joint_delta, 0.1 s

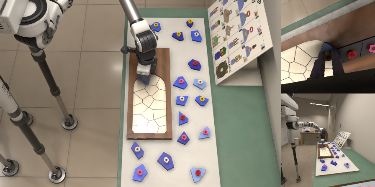R joints -70 96 105 129 94 75 125, 605 48 50, -1 1 -100, 7 100 1, 16. Torso joints 620. Base. Camera 680 -727 1246, -6 50 -86, 99 11 0

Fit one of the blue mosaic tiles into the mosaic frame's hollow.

R499499503499503499501484 B500500500
